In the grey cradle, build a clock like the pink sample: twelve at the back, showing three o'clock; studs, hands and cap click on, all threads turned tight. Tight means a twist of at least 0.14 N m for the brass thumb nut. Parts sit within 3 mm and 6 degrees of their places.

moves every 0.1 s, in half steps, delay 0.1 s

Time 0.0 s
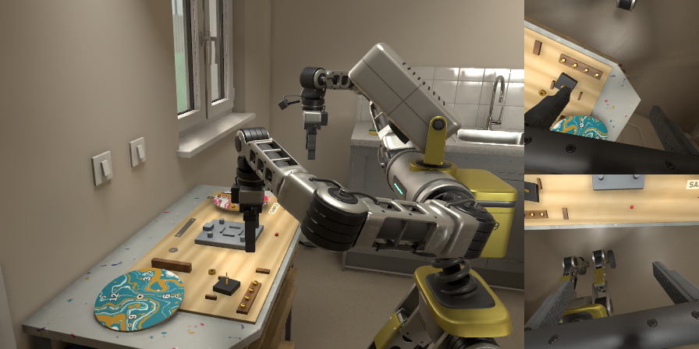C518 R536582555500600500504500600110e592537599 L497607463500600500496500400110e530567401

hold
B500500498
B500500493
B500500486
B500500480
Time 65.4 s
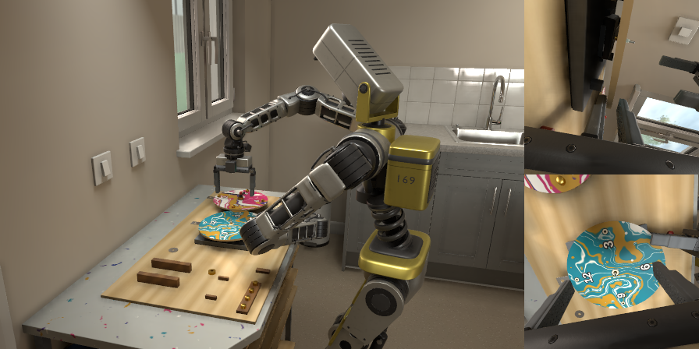C518 R477626587500600500597500476110e538551620 L499648587416509553493400505024e500625504

hold
L501500502500500500511
hold
hold
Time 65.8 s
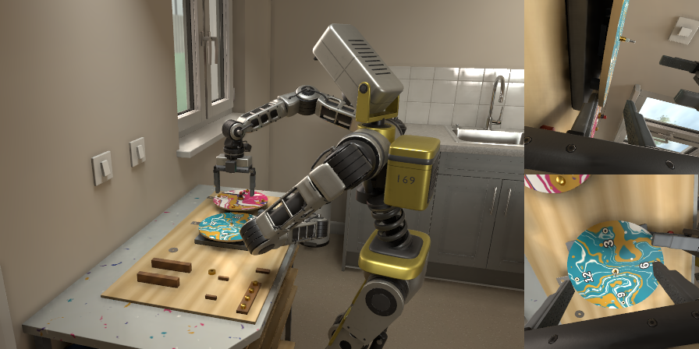C518 R477626587500600500597500476110e538551620 L499648587416509553493400505035e500625504

hold
L502500499500500500511
hold
hold
hold
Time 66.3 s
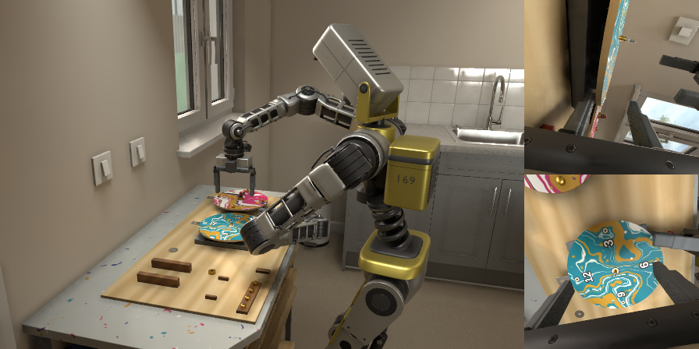C518 R477626587500600500597500476110e538551620 L499648587416509553493400505046e500625504

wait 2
L511500501e501500510
L526500504e512510513
L536498508e527524506
L536500508e535530500
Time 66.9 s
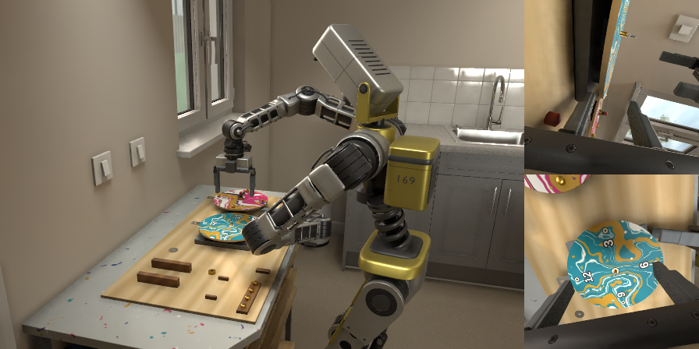C518 R477626587500600500597500476110e538551620 L503648588416509553492400505046e501626506

L526500504e527524498
L513500502
hold
hold
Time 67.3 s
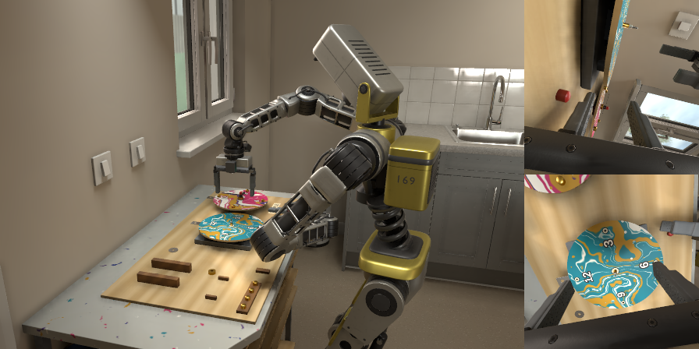C518 R477626587500600500597500476110e538551620 L508648588416509553493400505046e507630506

hold
R514502519500506500500
R527504542500512500500 L499496498
R541506565500516500500 L500478500e501502491
R551508579500520500500 L496458499499502498500e501504483
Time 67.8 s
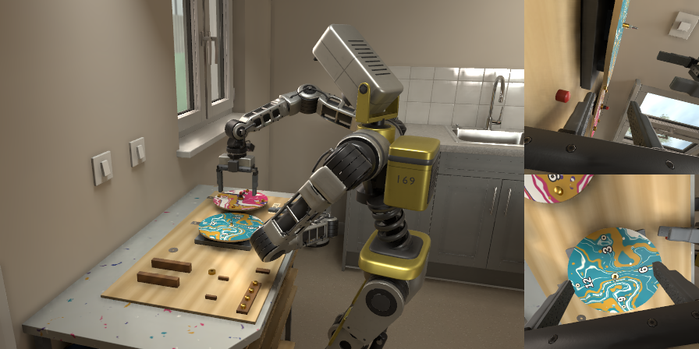C518 R480626591500600500596500471110e540550624 L508647588416509553493400505046e506630506

R557508583500522500500 L479450494493506492500
R557508585500524500500 L460452485487512485500
R557508585500524500500 L439476477478522475500
R557508585499522498500 L422500471471530467500
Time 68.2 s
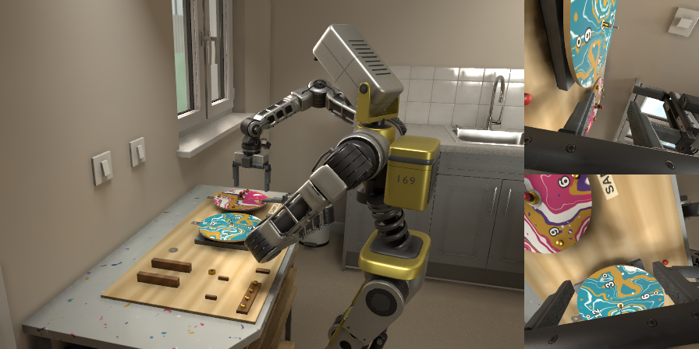C518 R492628609500600500590500456110e552547639 L503637587419517556487401511046e502627500

R557508585499522498500e568514559 L417508467469532466500
R557508585500524500500e572524558 L420510464467530466500
R554510582500522500500e570528550 L422512463463530469500
R548508575502520499500e562524538 L424512463463530469500
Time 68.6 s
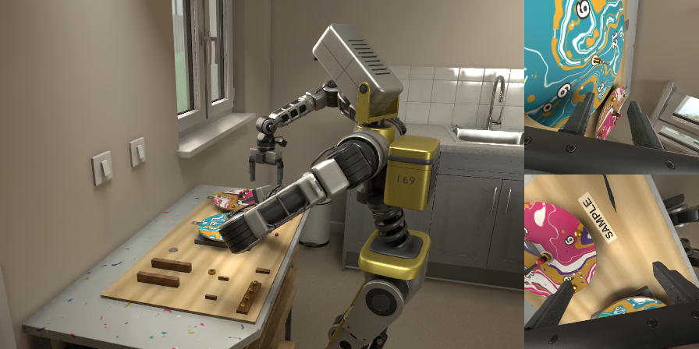C518 R505630628500600500580500441110e568549652 L485638580442549564469413538046e488609478

R538506557501516498500e550518527 L424510463464528471500
R527504540499510498500e535520519 L426510462463528476500
R515502523500506500500e522516512 L425510458460528479500
L420508455456530480500
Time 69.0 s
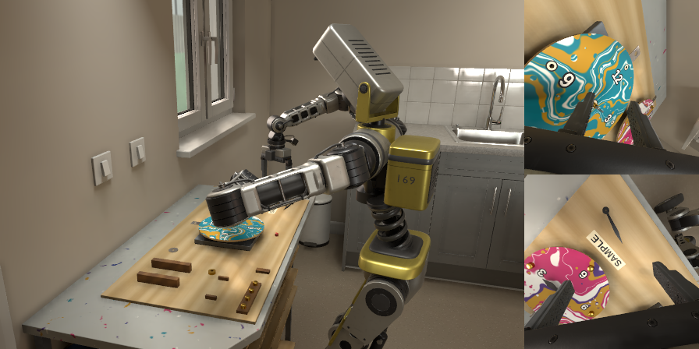C518 R514631641500600500573500431110e580554659 L468640571467576557465435567046e482588469

L420506455455532482500
L419506454455532482497
L417508454454532487500
L415506453453532491495
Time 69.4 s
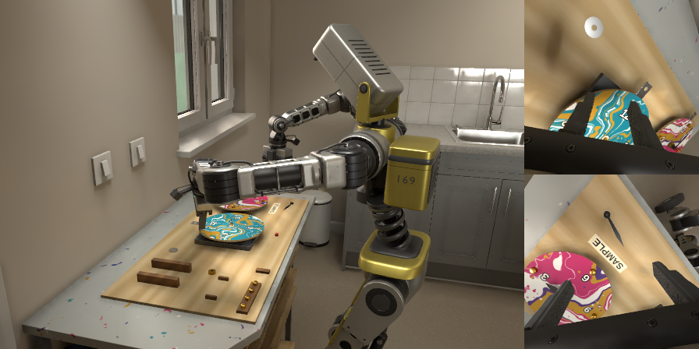C518 R514631642500600500572500430110e581555659 L449642561490594533476465591046e479578476

L426520456456528494500
L440538466465522496500
L462548478478514496500
L484544488
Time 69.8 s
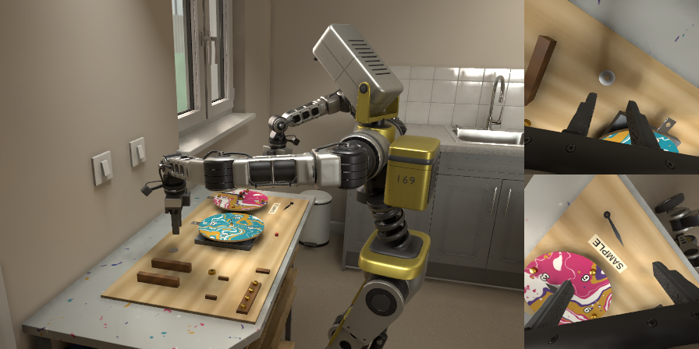C518 R514631642500600500572500430110e581555659 L433646553500600504495496600041e478579494

L496532495
L499512498499500502500
hold
hold
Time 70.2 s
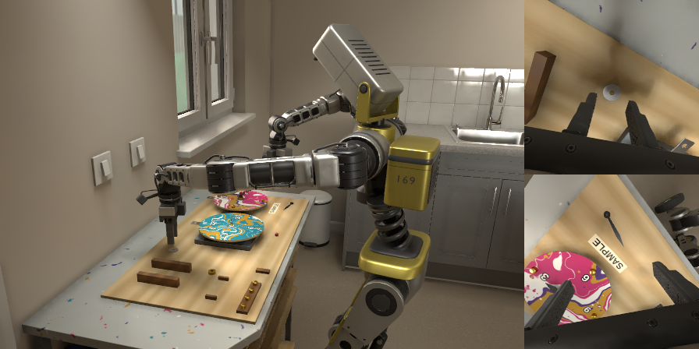C518 R514631642500600500572500431110e581555659 L431652551500600500498500600041e478582498

L500518500
L501536502
L501538502
L500532500
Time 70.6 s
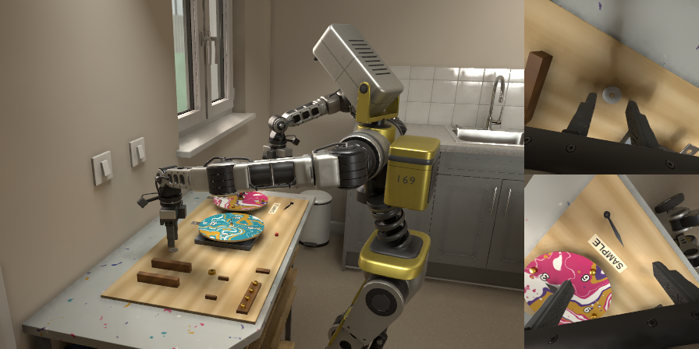C518 R514631642500600500572500430110e581555659 L431656551500600500498500600041e479584499

L498524501
L500516500
L500508500
hold
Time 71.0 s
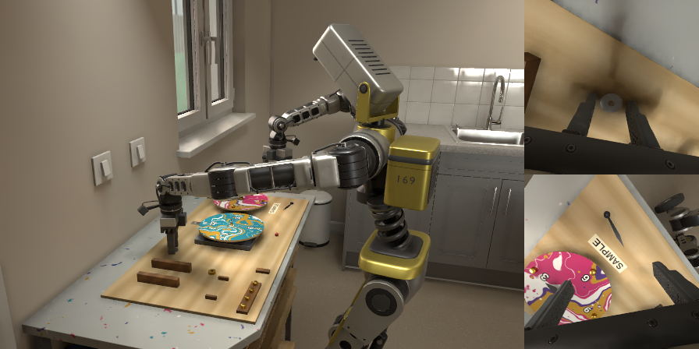C518 R514631642500600500572500431110e581555659 L431661551500600500498500600041e479587501

hold
L500504500500500500497
hold
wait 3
L500504500500500500497
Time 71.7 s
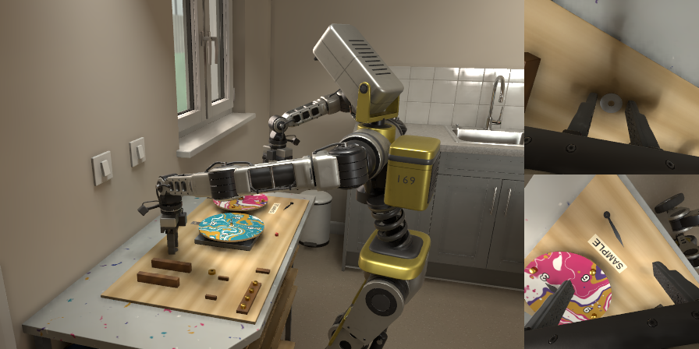C518 R514631642500600500572500431110e581555659 L431661551500600500498500600039e479587501

hold
L500504500500500500497
hold
L500504500500500500497
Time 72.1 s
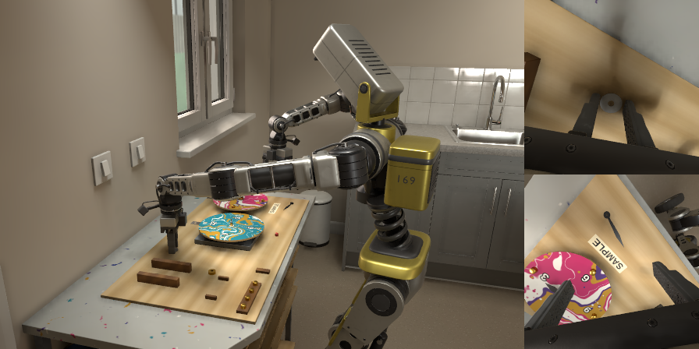C518 R514631642500600500572500431110e581555659 L431661551500600500498500600033e479587501

hold
L500504500500500500497
hold
L500504500500500500497
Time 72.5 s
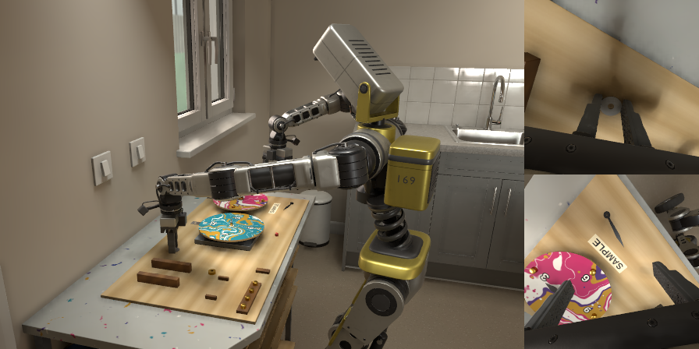C518 R514631642500600500572500431110e581555659 L431661551500600500498500600027e479587501

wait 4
L502482499
L504460501e493472485
L516440510e492460481
L533438519
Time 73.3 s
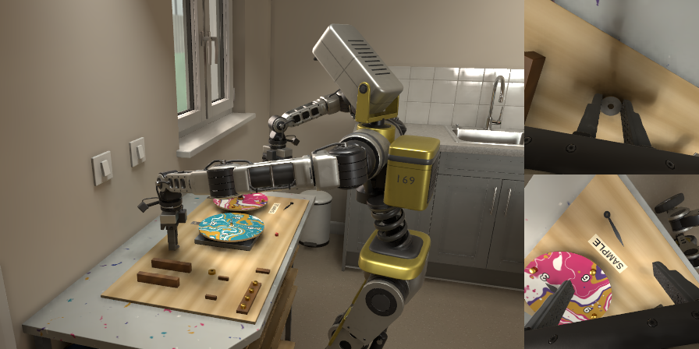C518 R514631642500600500572500430110e581555659 L431657552500600500498500600027e479584500

L554452534
L572468545
L582476548
L582478550e500482513
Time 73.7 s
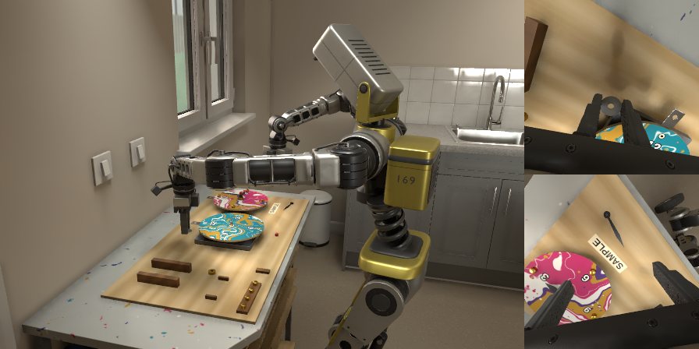C518 R514631642500600500572500430110e581555659 L443646558500600500498500600027e478578496

L582480550
L582482550
L577482548
L570484544
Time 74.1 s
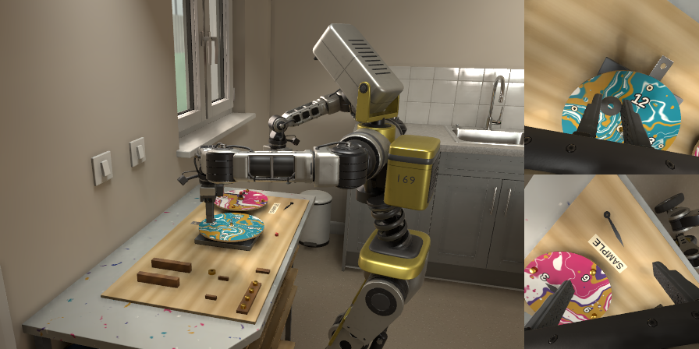C518 R514631642500600500572500430110e581555659 L461642569499600500498500600027e478575500

L554488534
L536492522
L518494511
L505498503
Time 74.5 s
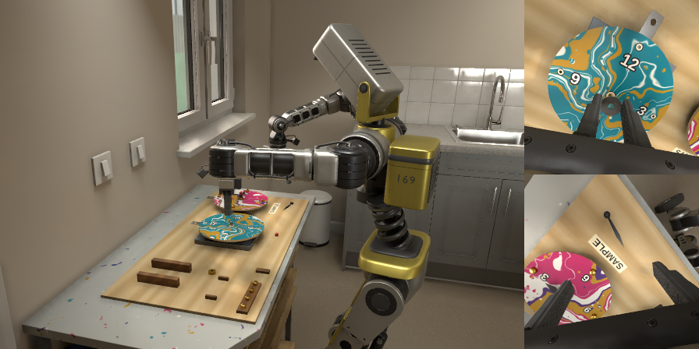C518 R514631642500600500572500431110e581555659 L473639577500600500498500600027e479574506

hold
hold
L501516498e499498498
L501530498
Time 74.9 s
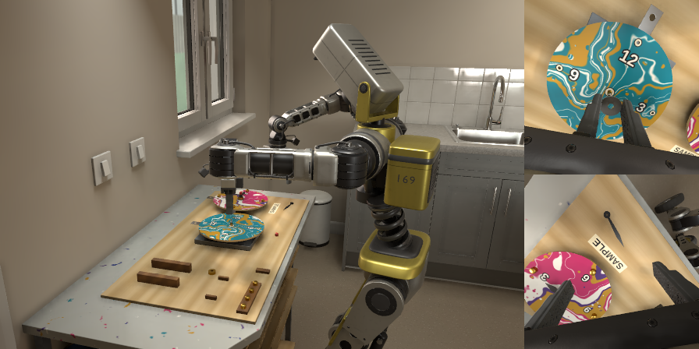C518 R514631642500600500572500431110e581555659 L474639577500600500498500600027e479574506

L502532499
L500530500
L500526500
L500520500
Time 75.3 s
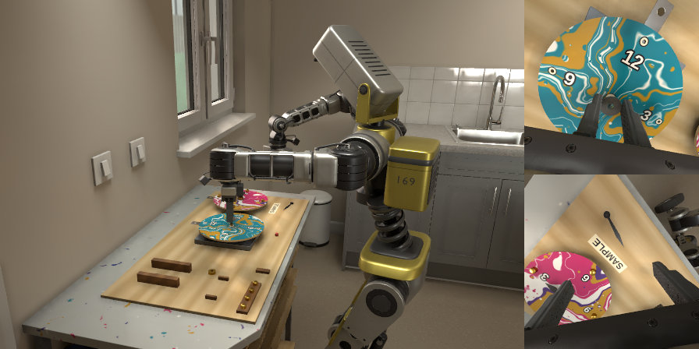C518 R514631642500600500572500431110e581555659 L474646577500600500498500600027e479577506

L499514498
L499510498
hold
hold
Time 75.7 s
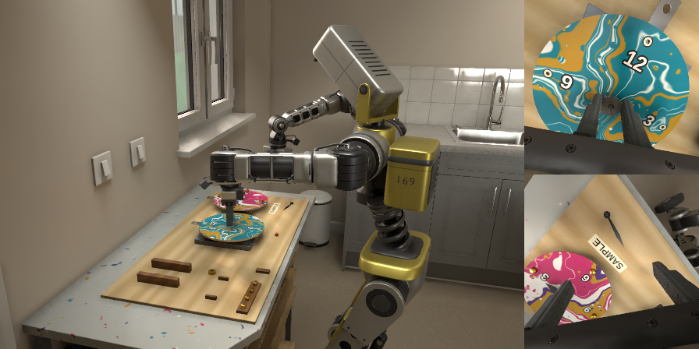C518 R514631642500600500572500430110e581555659 L474649577500600500498500600027e479578506

hold
L500508500
L500514500
L500512500
hold
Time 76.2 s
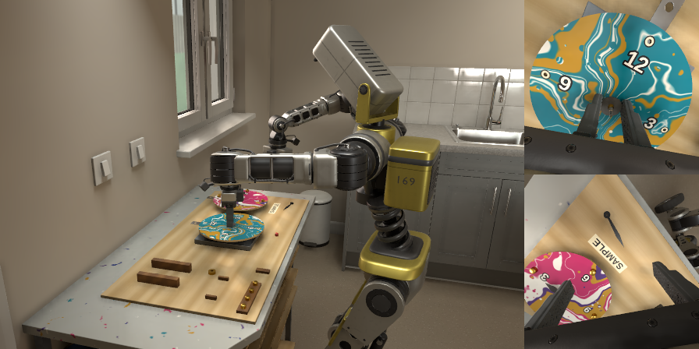C518 R514631642500600500572500430110e581555659 L474651577500600500498500600027e479579507

hold
L500502500500500500513
hold
hold
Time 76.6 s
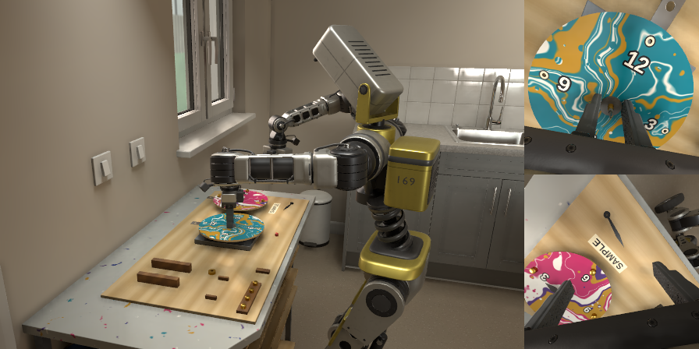C518 R514631642500600500572500431110e581555659 L474651577500600500498500600040e479580507

hold
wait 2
L500480500
L499460496
L496448478502490499500
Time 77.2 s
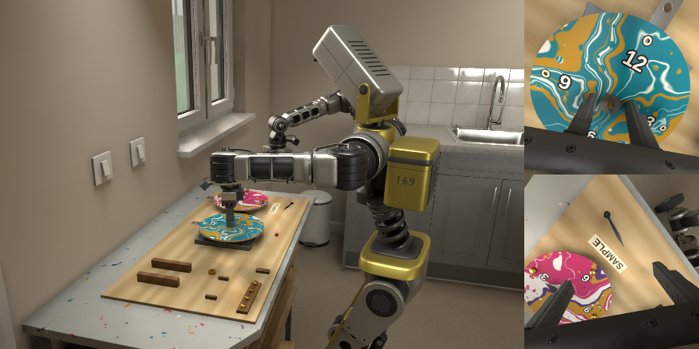C518 R514631642500600500572500431110e581555659 L474648577500600500498500600040e479579507

L495454457500476500497
R500500500 L490480434500462500500
L489506416500452500500e495492422
L487520408500448500500
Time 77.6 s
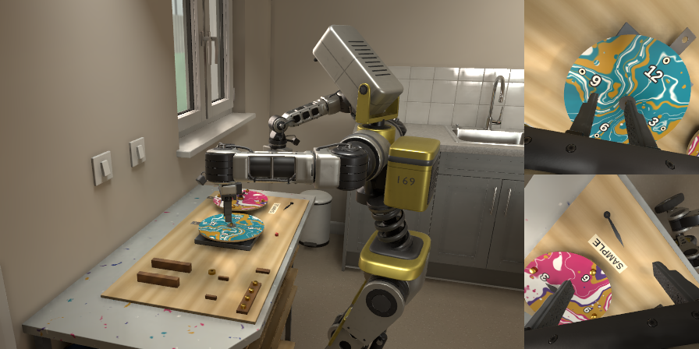C518 R514631642500600500572500431110e581555659 L473641566500600501476499597037e477575497

L488522405500448500500
L488524405499448498500
L487520408498448499497
L489522409498448499500
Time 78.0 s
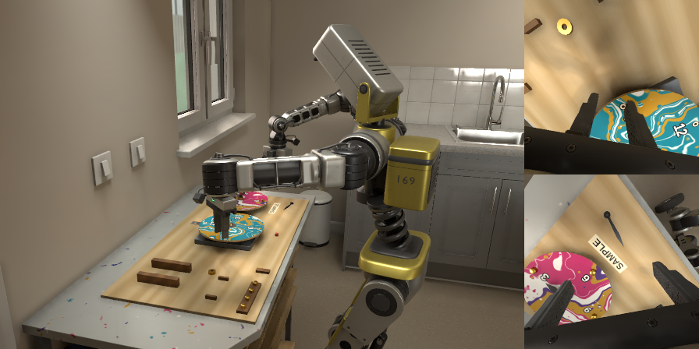C518 R514631642500600500572500430110e581555659 L470646545500600501440499580037e479575477

L489522409500450500500e527502423
L488520412500452500500e530496426
L488518420500456500500
L492514440500466500500
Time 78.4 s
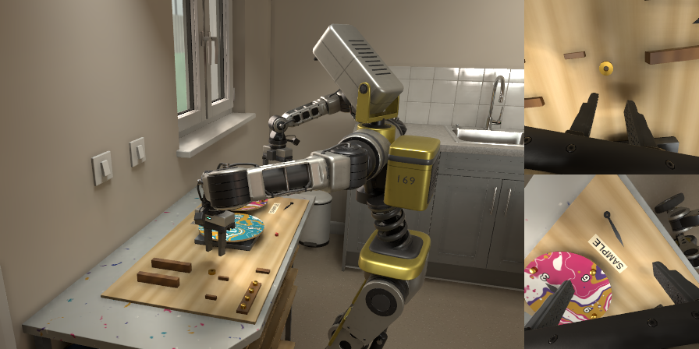C518 R514631642500600500572500430110e581555659 L467650525500600500415500552034e485576460

L496510459498476501500
L496504480498488501500
L498502494
hold
